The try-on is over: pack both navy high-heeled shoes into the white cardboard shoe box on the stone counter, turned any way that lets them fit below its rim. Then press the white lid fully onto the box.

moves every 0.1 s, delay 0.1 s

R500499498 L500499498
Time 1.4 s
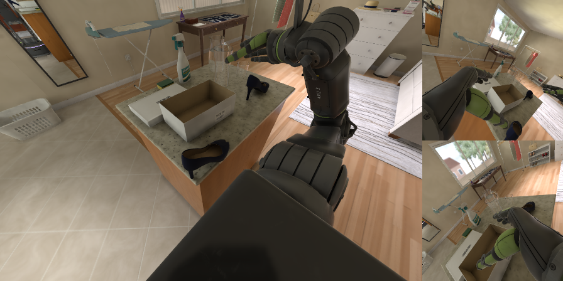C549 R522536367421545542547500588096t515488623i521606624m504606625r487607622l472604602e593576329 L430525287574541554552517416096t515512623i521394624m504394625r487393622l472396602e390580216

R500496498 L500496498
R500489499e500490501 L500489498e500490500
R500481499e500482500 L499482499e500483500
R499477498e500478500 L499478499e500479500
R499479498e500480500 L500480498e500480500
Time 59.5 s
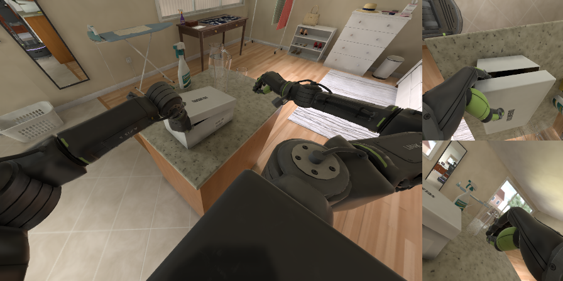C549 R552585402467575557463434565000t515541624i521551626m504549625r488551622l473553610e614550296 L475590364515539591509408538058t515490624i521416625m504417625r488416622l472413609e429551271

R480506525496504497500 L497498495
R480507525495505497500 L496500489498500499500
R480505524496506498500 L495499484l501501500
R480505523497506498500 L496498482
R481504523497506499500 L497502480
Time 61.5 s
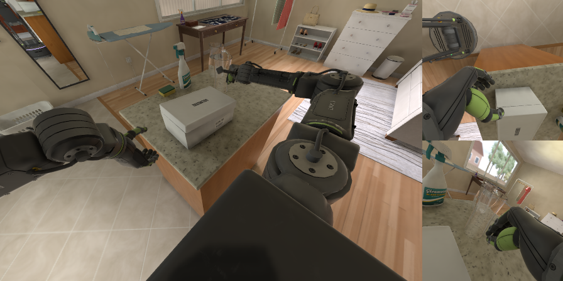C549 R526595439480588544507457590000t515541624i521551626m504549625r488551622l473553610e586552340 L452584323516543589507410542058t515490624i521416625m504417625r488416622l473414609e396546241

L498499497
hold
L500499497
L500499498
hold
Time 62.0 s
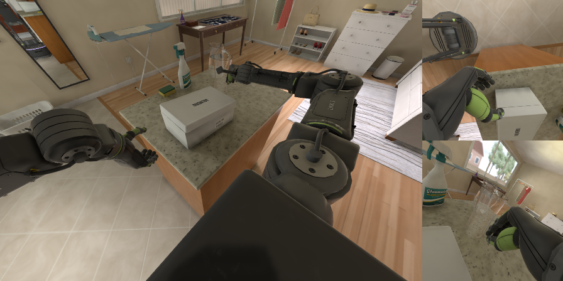C549 R526595439480588544507457590000t515541624i521551626m504549625r488551622l473553610e587552340 L451584323516543589507410542058t515490624i521416625m504417625r488416622l473414609e395546241

hold
R495510494501500500500
R490521490
R488522490501500500500
R489517490
R491510491
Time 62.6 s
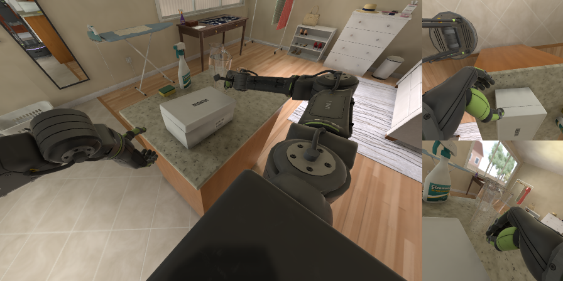C549 R522603436480587545507456589000t515541624i521551626m504549625r488551622l473553610e585553342 L451584323516543589507410542058t515490624i521416625m504417625r488416622l473414609e395547241

R493504492
R494501492
R494499493
R494498494
R494498494
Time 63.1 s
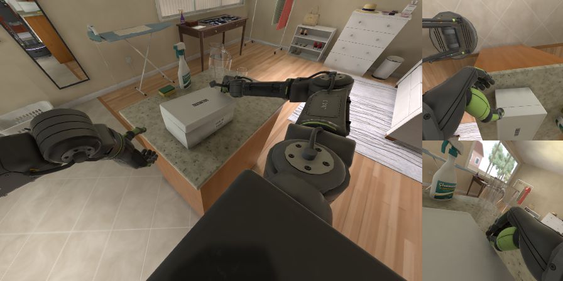C549 R518605432480587545507456589000t515541624i521551626m504549625r488551622l473553610e584553342 L451584323516543589507410542058t515490624i521416625m504417625r488416622l473414609e395546241

R496498495
Rt501503499
hold
hold
R498499497
R497499496
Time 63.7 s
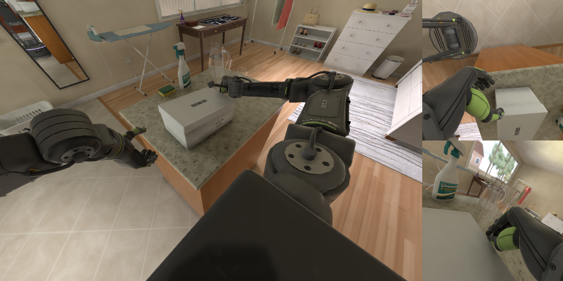C549 R517605431480587545507456589000t514542624i521551626m504549625r488551622l473553610e584553342 L451584323516543589507410542058t515490624i521416625m504417625r488416622l473414609e395547241

R496499495
R496499495
R496499496t501502499
hold
hold
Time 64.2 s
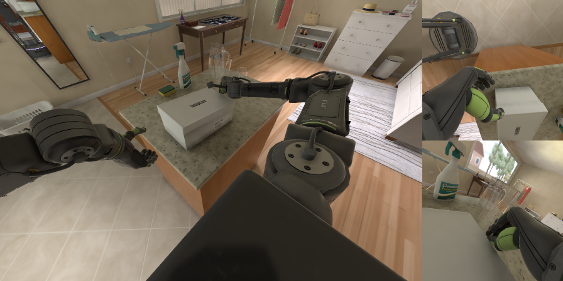C549 R516605430480587545507456589000t514542624i521551626m504549625r488551622l473553610e584553343 L451584323516543589507410542058t515490624i521416625m504417625r488416622l473414609e395547241

hold
L518501510
L536503522
L544505528
L544505528e537490537
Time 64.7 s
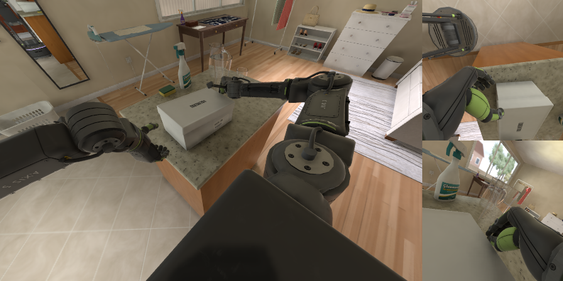C549 R516605430480587544507456590000t514542624i521551626m504549625r488551622l473553610e584553343 L463585331516543589507410542058t515490624i521416625m504417625r488416622l473414609e405547253

L542505527e539485533
L539504527e540492530
R499498498501500500500 L534505527501500500500
L528506526
L521506523
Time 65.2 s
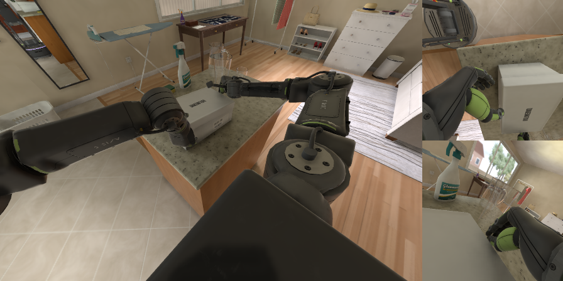C549 R516605430479587545507456589000t514542624i521551626m504549625r488551622l473553610e583553342 L483588347515543589507410542058t515490624i521416625m504417625r488416622l473414609e425543268

L514505520
L505502513
L499500506
L497499503
R499498497 L497498502
